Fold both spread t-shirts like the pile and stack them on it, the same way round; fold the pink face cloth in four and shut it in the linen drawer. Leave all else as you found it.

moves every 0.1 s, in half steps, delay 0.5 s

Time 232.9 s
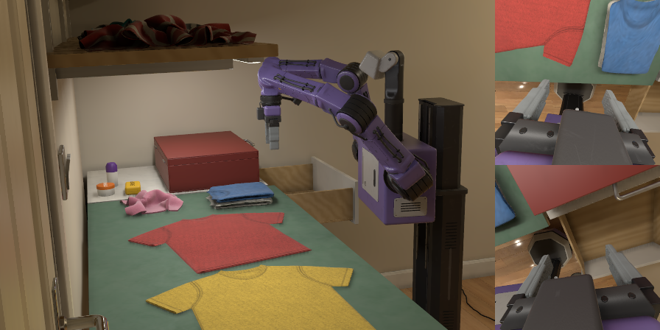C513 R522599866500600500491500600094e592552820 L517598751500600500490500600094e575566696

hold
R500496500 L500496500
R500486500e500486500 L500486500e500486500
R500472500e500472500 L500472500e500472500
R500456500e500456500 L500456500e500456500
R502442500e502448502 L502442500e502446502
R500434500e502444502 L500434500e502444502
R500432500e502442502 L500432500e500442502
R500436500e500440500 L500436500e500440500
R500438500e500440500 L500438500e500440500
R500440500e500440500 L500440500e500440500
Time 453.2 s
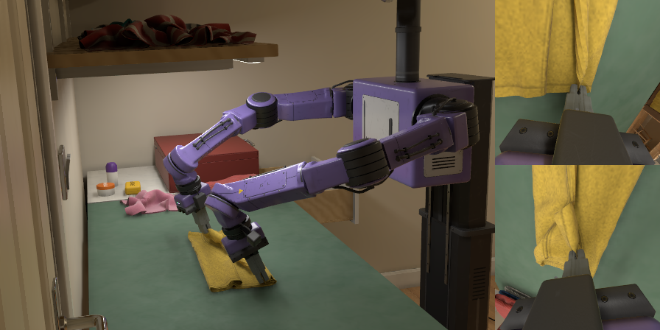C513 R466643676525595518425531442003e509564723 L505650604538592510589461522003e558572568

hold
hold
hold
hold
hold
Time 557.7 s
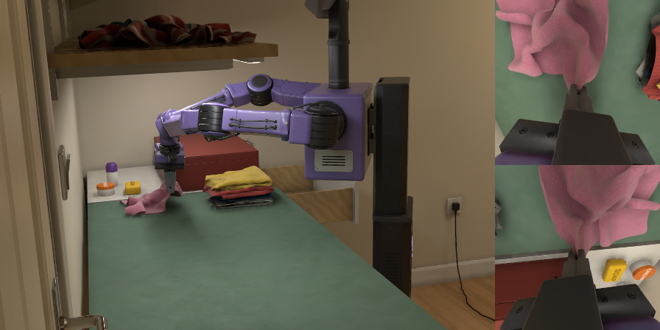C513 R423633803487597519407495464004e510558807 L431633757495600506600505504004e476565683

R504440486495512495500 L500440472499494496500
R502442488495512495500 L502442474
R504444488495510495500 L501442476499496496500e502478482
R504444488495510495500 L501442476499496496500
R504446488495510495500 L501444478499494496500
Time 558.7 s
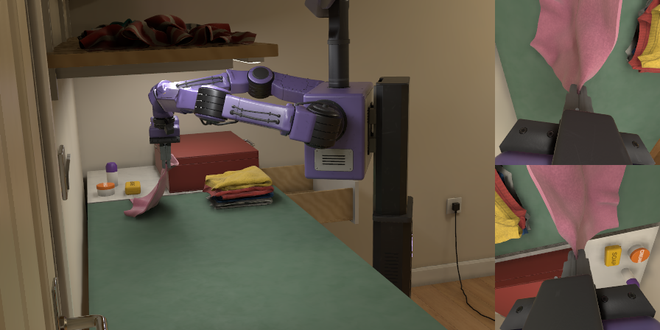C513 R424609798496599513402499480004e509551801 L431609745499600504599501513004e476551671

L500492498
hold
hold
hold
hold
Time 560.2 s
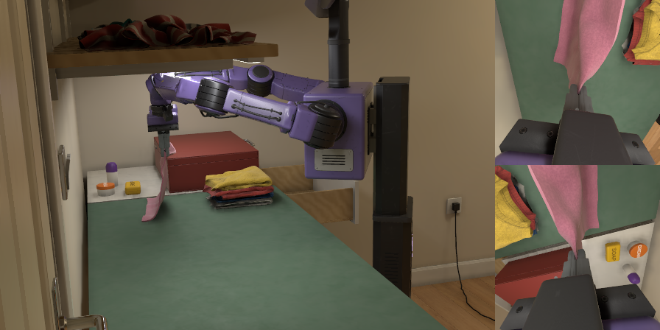C513 R424601796498599511401500484004e509549798 L431601742500600503599500516004e477547669

B499500503
B497500512
B493500526
R501498496 B489500540
L503498492 B485499553
R501498494 L503498492502498500500 B482499563
R503498494 B480499569
B479499573
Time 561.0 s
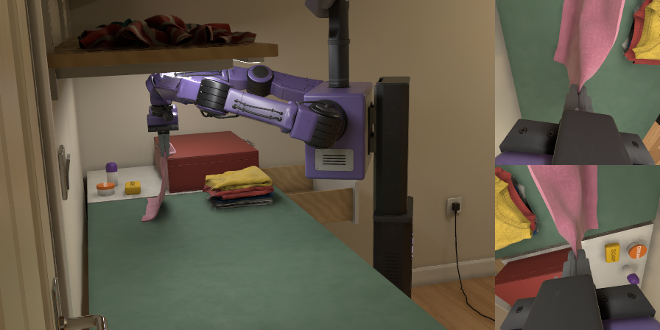C513 R423601793498599510402500482004e508549795 L432601739500600503598500518004e480547666

B479499575
R500500500 B480499574
B481499569
B482499561
R500500502 B485499550
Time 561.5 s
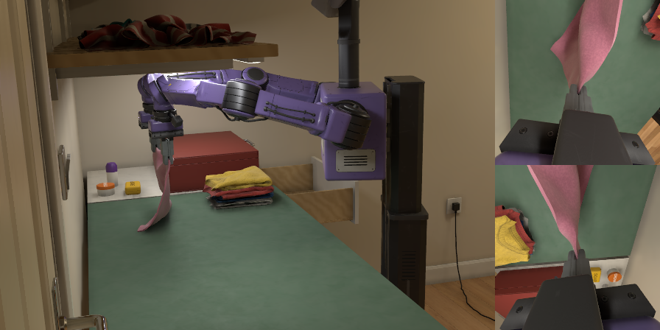C513 R420601760496599510407500464004e503550779 L439601708499600504593500536004e499547647

B489499538
R497500506 L497500504 B493500524
L495502503 B497500510
R497502506 L495502505
hold
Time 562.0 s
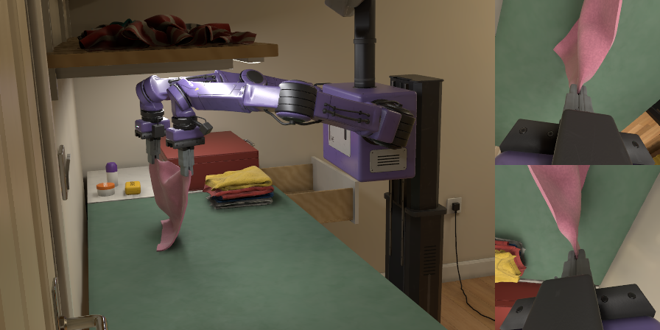C513 R427601713494599509420500440004e501550752 L459601668498600503579499561004e536547625

hold
R502498500500500500500 L502498500500500500500
hold
hold
hold
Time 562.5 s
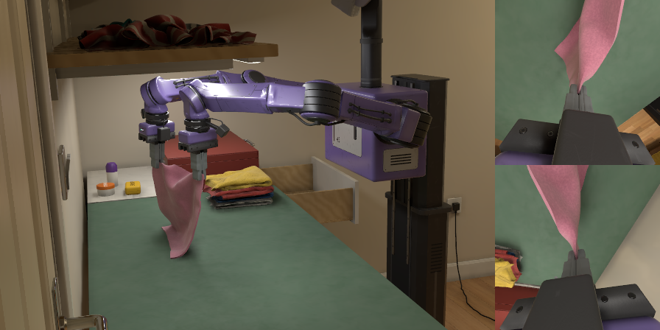C513 R430601704493599508424500435004e501550749 L464601661498600503576499565004e542547624

R516500504498502502500 L514500500498502502500
R533498507496504501500 L528498500497504504500
R549496511492506503500 L542496500495506505500
R559494514492508503500 L550494501495508505500
R561494514490508503500 L553494499493508505500
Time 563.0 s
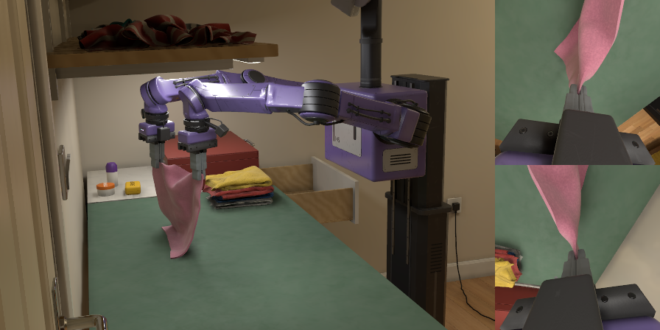C513 R430601704493599508424500435004e501550749 L464601661498600503576499565004e541547624

R563494515490508501500 L553494499494510503500
R565492515490510501500 L553492499494510503500e531488468
R567490515490510501500 L555492500493510505500e531490468
R567488515490510503500 L557488500493510505500
R569488516488510502500 L558488502491510507500
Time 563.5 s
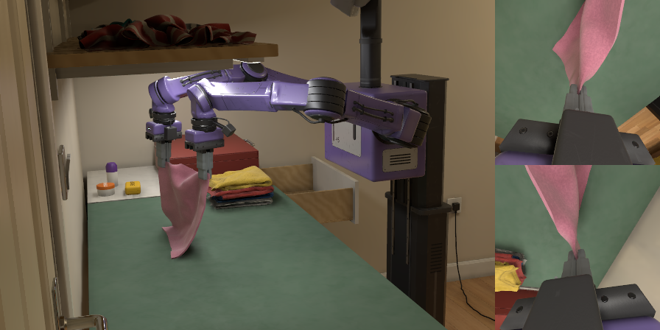C513 R436601705492599506422497438004e501541760 L470600662496600501578503563004e545544619

R569488516488510502500e523468564 L556486502491512505500
R569486516488510502500e526472562 L556486504491512505500
R567484515492510503500e527474556 L556486504493510505500
R567484515494510503500 L556484504495510505500
R567480515495510503500 L556482504497508504500
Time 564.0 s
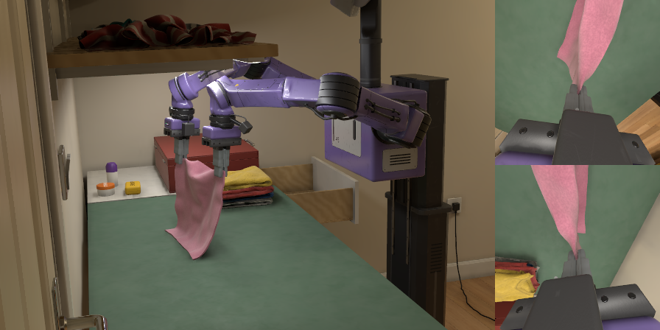C513 R449599708490600499418492443004e505531774 L480599661492600497582508557004e552542612

R567478515497508504500 L556478504497508504500
R564474517497508504500 L554474503497508504500e533490480
R562472517 L552472505497508504500
R562470517498508502500 L550470505498508502500
R560470516498508502500 L550470505498508502500
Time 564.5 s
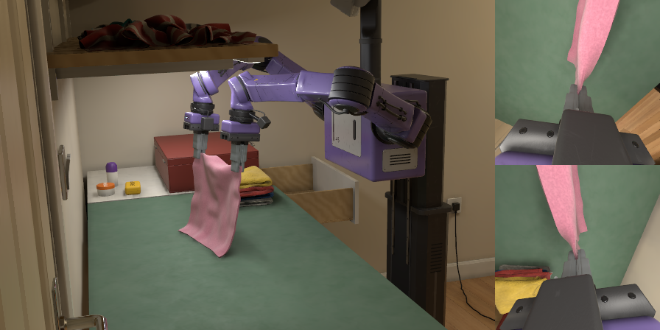C513 R463596711487599493415485450004e511523787 L492596662487599493585515550004e560538606

R558468516499508504500 L548468505498506502500
R556466516499506504500 L548466505497506504500
R553466513499506504500e535484527 L544466504497506504500
R551466513498506502500 L542466504498506502500
R549468513498506502500 L538468503498506502500
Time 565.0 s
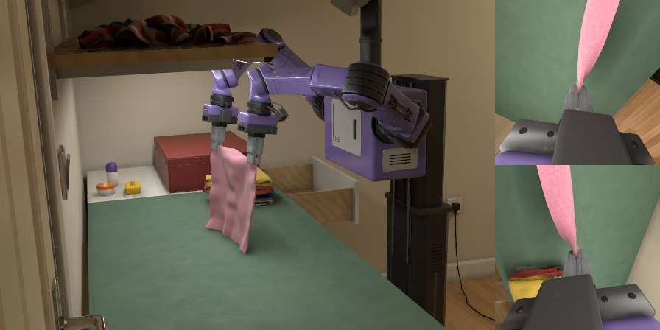C513 R475592714485599492413483454004e517519793 L502591663485599492587517546004e566536603

R543468512498506502500e525494526 L534470505498506502500
R531476508e514498518 L526478504
hold
hold
hold
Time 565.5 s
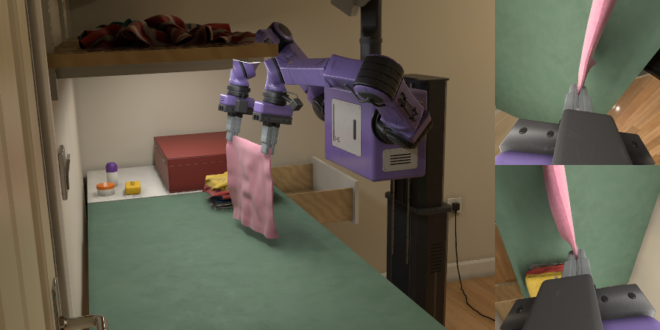C513 R486585717482598492411480458004e525514799 L511585663482598492589520542004e572532601

hold
hold
hold
hold
hold
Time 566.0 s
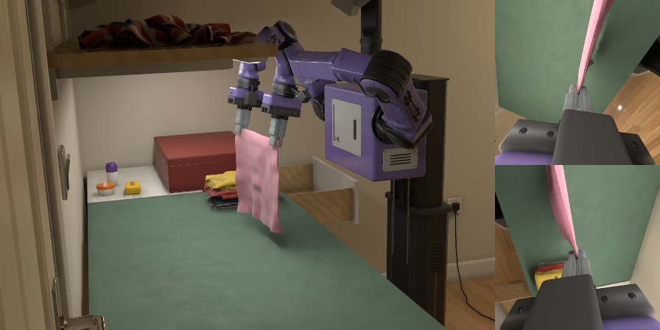C513 R492581718481598491411479460004e528514802 L516581664481598492589521540004e576530601

hold
hold
hold
hold
hold
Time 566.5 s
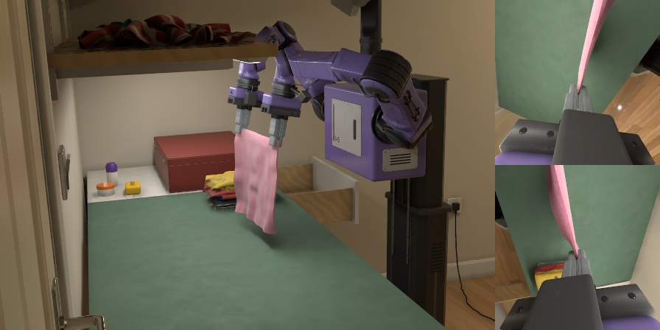C513 R492581718481598491411479460004e528514802 L516581664481598492589520540004e576530601

hold
hold
hold
hold
hold
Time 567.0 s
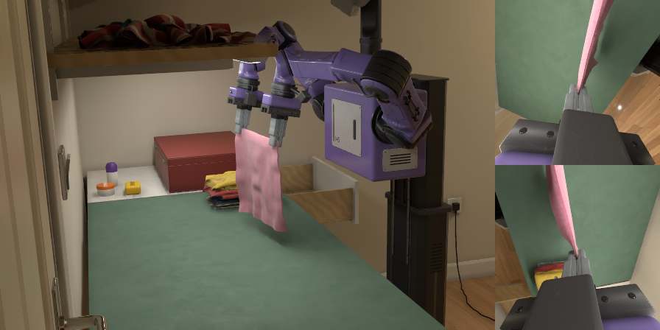C513 R492581718481598491411479460004e528514802 L516581664481598492589520540004e576530601

hold
hold
hold
hold
hold
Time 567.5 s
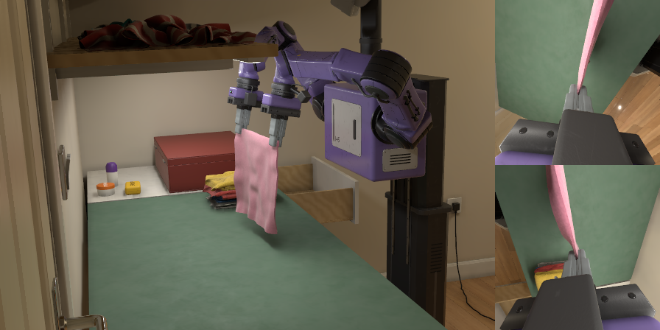C513 R492581718481598491411479460004e528514802 L516581664481598492589520540004e576530601

hold
hold
hold
hold
hold
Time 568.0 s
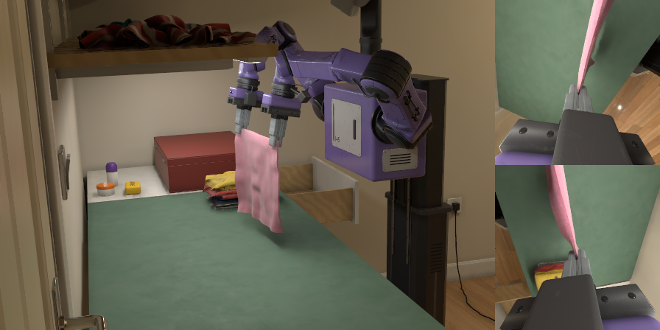C513 R492581718481598491411479460004e528514802 L516581664481598492589520540004e576530601

hold
hold
hold
hold
hold
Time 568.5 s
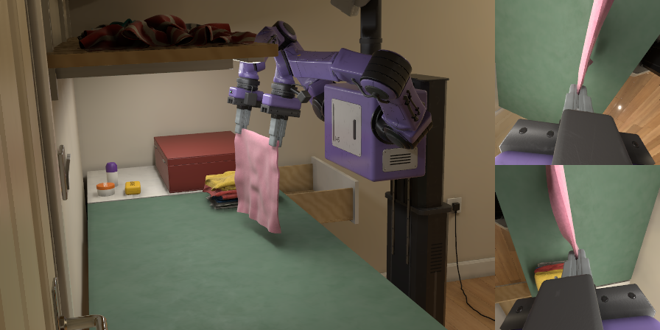C513 R492581718481598491411479460004e528514802 L516581664481598492589520540004e576530601

hold
hold
hold
hold
hold
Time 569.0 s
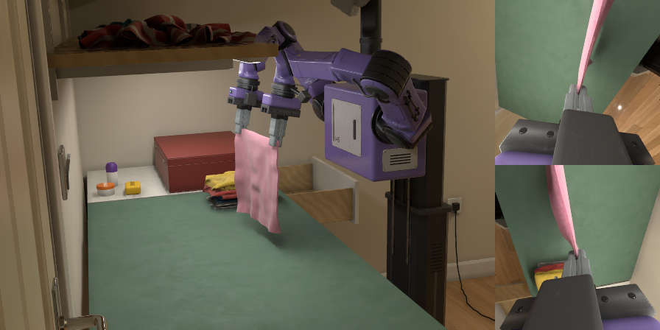C513 R492581718481598491411479460004e528514802 L516581664481598492589520540004e576530601

hold
hold
hold
hold
hold
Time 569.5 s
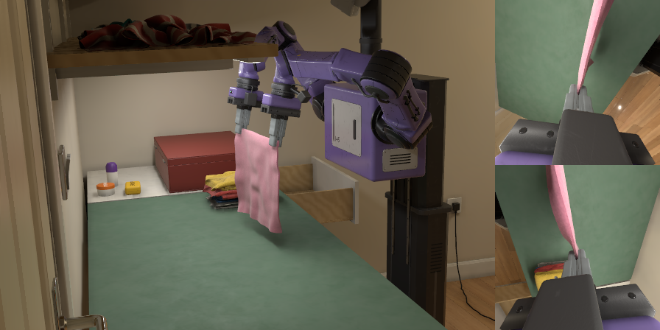C513 R492581718481598491411479460004e528514802 L516581664481598492589520540004e576530601

hold
R490512497502502498500 L491512495500502498500
R483526492503502496500 L481526491501502496500e485520494
R473538488503502494500 L471538488503502494500
R468542485503502494500 L468542485503502494500
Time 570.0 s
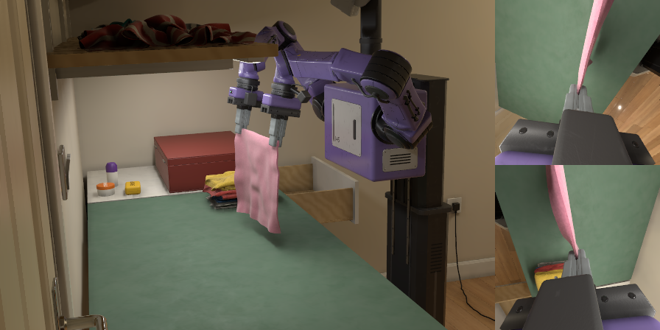C513 R492581718481598491411479460004e528514802 L516581664481598492589520540004e576530601

R464544485503502494500 L464544485503500494500
R464544483503502494500 L464544483503500494500
R462544483503500494500 L462544483503500494500
R458544480503500494500 L458544480503502494500
R454544480503500494500 L454544480503502494500e470534500
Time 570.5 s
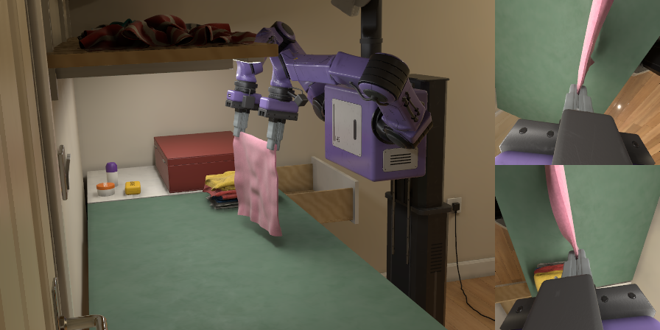C513 R490584717483598493410481461004e525514799 L514584663483598492590519539004e574533600

R452546479501500494500 L452544479503500494500e469532502
R452546479501500494500 L450546479503500494500
R450546479501502494500 L450546479503500494500
R450546479503502494500 L450548479503500494500
R450548479503502494500e463538461 L450548479
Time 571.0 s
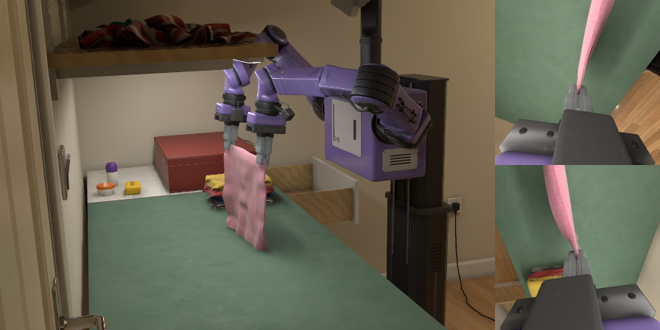C513 R482594714488599495409487460004e517518791 L505593659488599495591513540004e568539600

R450548479503500494500e465542461 L452548479501500496500
R452550479e467544463 L452548479501500496500
R452548479501500496500 L452548479503502494500
R452548479501500496500 L453548477
R452548479503500496500 L453548477503500496500
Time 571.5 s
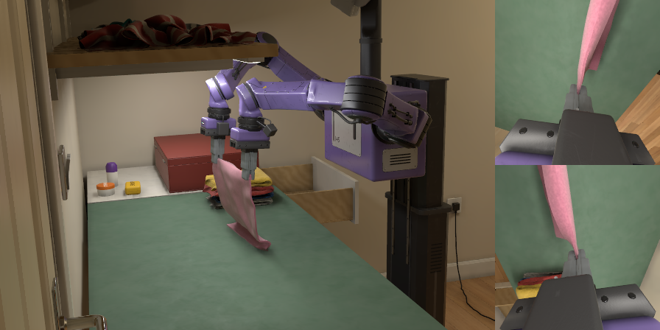C513 R473602710492600497409491461004e511522784 L496602656492600497591509540004e563543601

R452548479503500496500 L453548477503500496500
R454546480 L452546479e470536516
R454544480500500498500 L454546480
R456544482500500498500 L454544482500500498500
R456542482 L456542482
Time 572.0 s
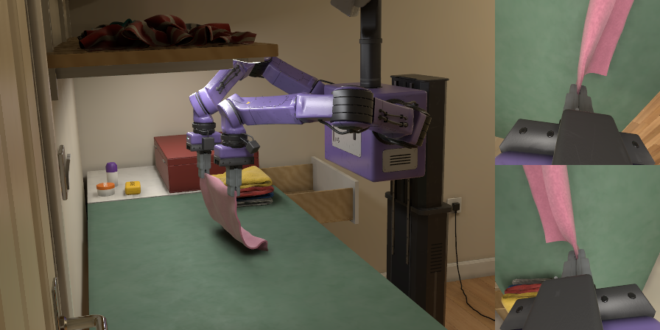C513 R463611706495600498408495460004e505531776 L487611652496600498592505539004e557549604

R458542482501500496500 L458540482500500498500
R460540482 L460540482502500498500
R462538483 L462538483502500498500
R466534485502502498500 L466534483
R475524490 L475524489500500498500
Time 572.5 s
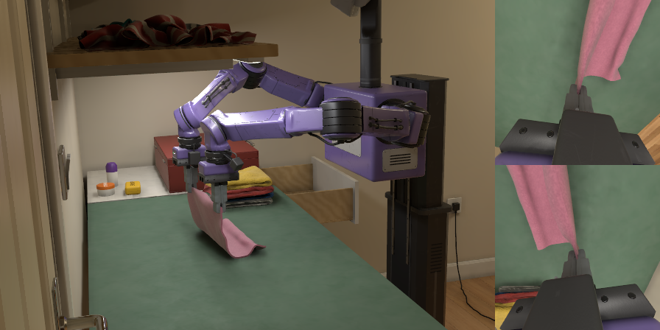C513 R453622701498600499408498460004e500542766 L476622647498600499592502540004e550556608

hold
R496504497500500500500
R500500500
hold
hold
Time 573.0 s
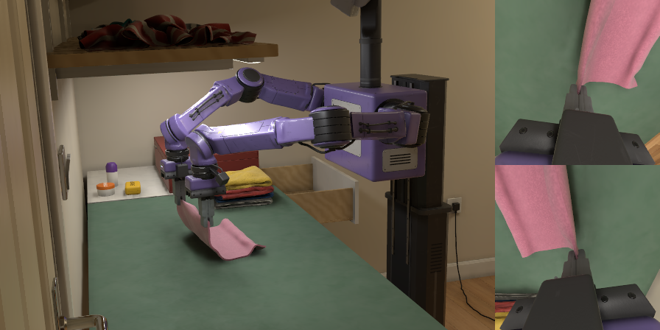C513 R445629698500600500408500460004e498550759 L469629644499600500592501540004e546560612

hold
R494496497500500500500 L494496497
R489492494 L491492495
R485490492500500502500 L485490494500500502500
R481490491 L481490491
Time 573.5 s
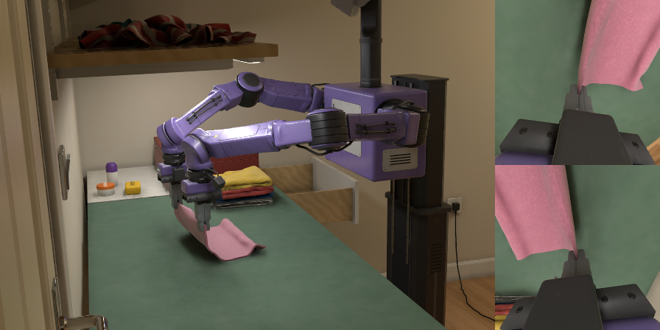C513 R444630697500600500408500460004e498552757 L467630643500600500592500540004e545562613

R479488489499500504500 L479488491
R479486489 L479488491498500502500e492506511
R479486489497500504500 L479486489497500504500
R479486489 L479488489
R479488489 L477486491
R479488491500500502500 L479488491500500502500
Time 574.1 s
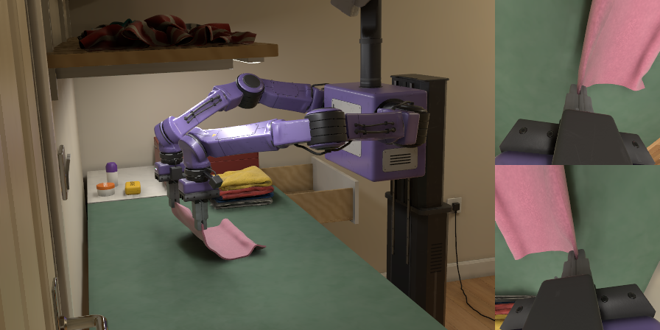C513 R442629696499600500408499460004e498553755 L465629642499600500592501540004e544561614

R479488491499500504500 L479488491499500504500
R483488492 L483490492
R489492494 L489492494
hold
hold
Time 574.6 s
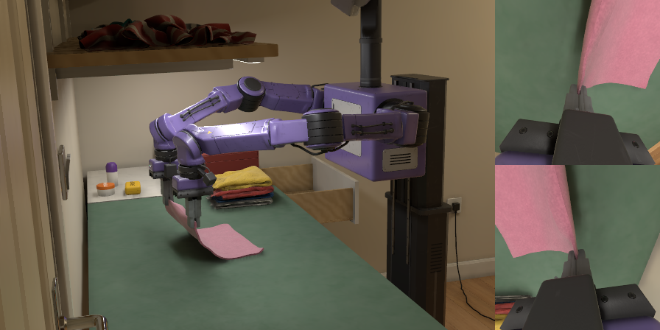C513 R437626694497600499408497460004e499557750 L460626640497600499592503540004e542562617

hold
hold
R507500505 L509500505
R519500511498500502500 L521500509498500502500
R528502516e490460555 L530502514
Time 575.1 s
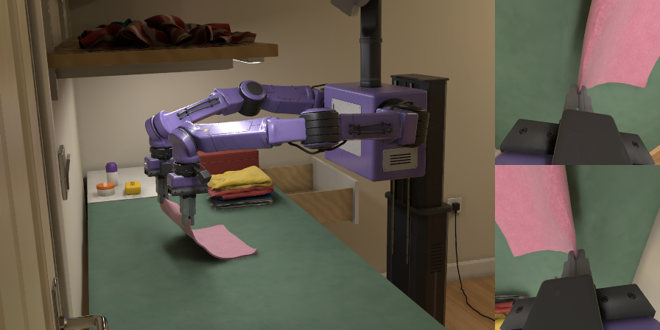C513 R434625693495600498408495460004e500558748 L458625639496600498592505540004e541562618

R538504519498500502500 L536502517
R540504520498500502500 L538504519500500502500
R540504520498500502500 L538504519500500502500
R542506520498500502500 L542506520499500504500
R544506520497500504500 L542508520497500504500e524494473
R543508522 L543508522497500504500e524498473
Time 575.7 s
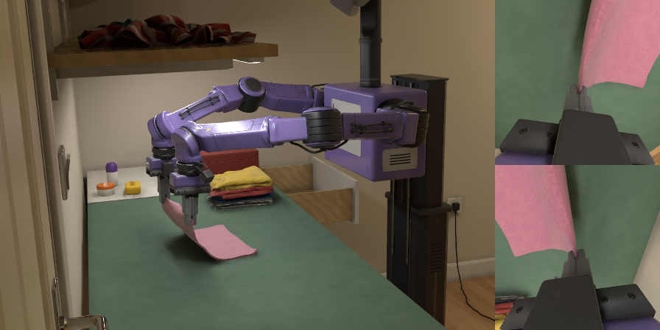C513 R437625694494600498409494460004e499553754 L461625640495600497591506540004e543560615

R543510522497500504500 L543510522497500504500
R543512522497500504500 L543512522
R544516520497500504500 L543516522497500504500
R542518520497500504500 L544520520
R542522520497500504500e504486529 L542522520497500504500
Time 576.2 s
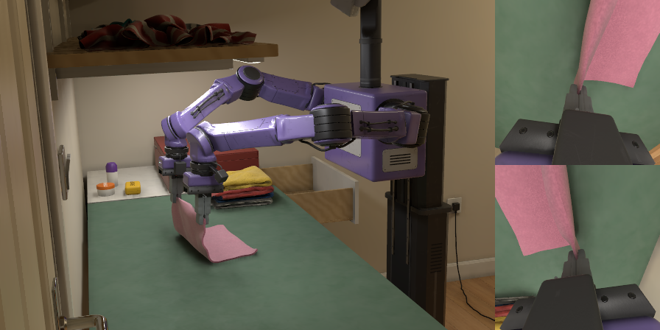C513 R444626698492600496409492460004e499547762 L468626644492600497591508540004e547559610

R542526520499500504500e504488527 L540526518499500504500
R540528520499500504500 L538528517499502506500
R536530517499500504500 L538530517
R534532515 L536532515
R532534515497500504500 L534534515498500502500
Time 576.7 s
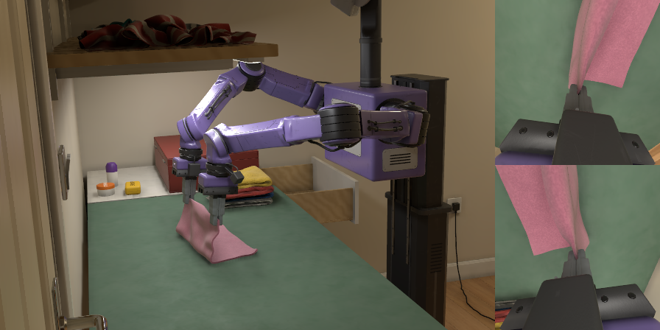C513 R453629702489599495409488460004e500540770 L477629648490599495591511540004e552558606

R530536514 L530536514498500502500e507516491
R528536514 L529538512497500504500
R525538511 L525538510
R523538511500500502500 L523536509
R519536509499500504500 L519536509499500504500
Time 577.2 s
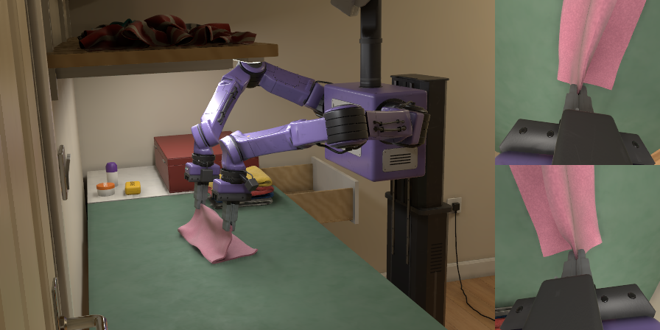C513 R460634705487599494409486460004e501538773 L484634651487599495591514539004e554559603

R517536510 L517536508
R513532508497500504500 L515534508
R509524505 L511524506
hold
R502504502
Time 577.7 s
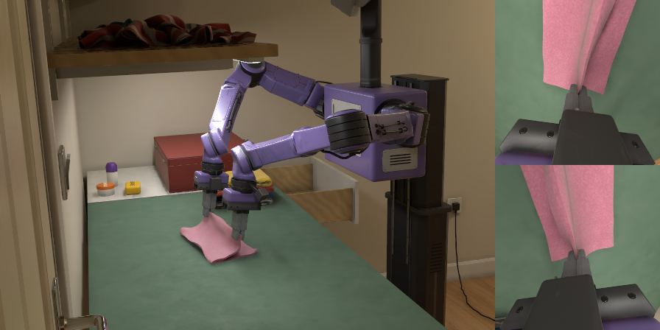C513 R466642708486599493409485460004e501538774 L489642654486599493591516539004e555562602

hold
hold
L500500500498500502500
hold
hold
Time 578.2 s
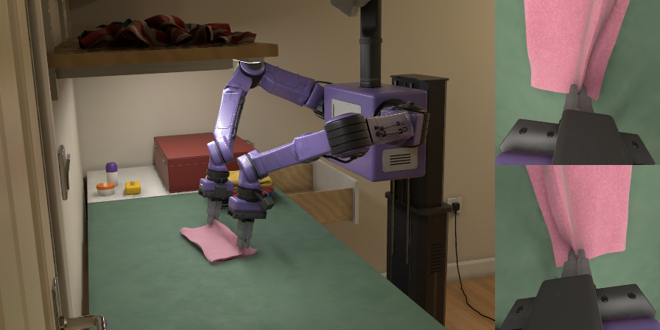C513 R468648709484599493410483461004e500539772 L492648655484599493590517539004e555564602

hold
R502508500502500498500 L500508500503500496500
R502514502505500495500 L500514500503500492500
R502518502505500491500 L500518500505500491500
R502516502506500489510 L502516500506500489510
R504510503504500488500 L504510501506500489500
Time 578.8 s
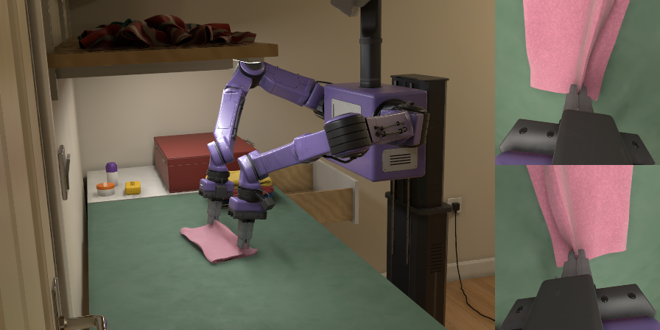C513 R468648709484598493410483461004e500539773 L492648655484598493590518539004e555564602

R508504503506500489526 L508504503506500489522e498508502
R513502506506500489500 L513500506506500489500e498508502
R519498507506500489512 L519498509506500489512e500504500
R523498509506500489500 L523498509504500488500e500502500
R523498509503500490500 L523500509504500488500
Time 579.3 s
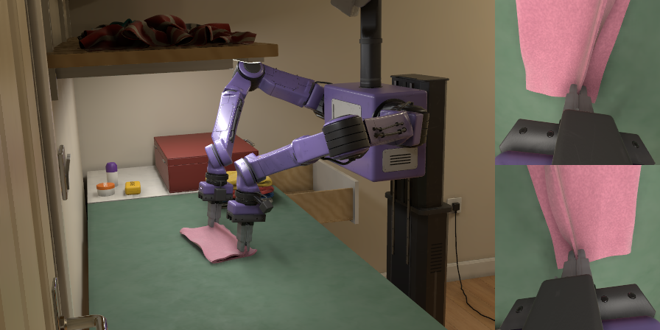C513 R469650710489599495409488460004e499542772 L492650655489599495591512540007e554565603

R515500508503500492500 L515500508503500492500
hold
hold
R502500500 L502500500
hold
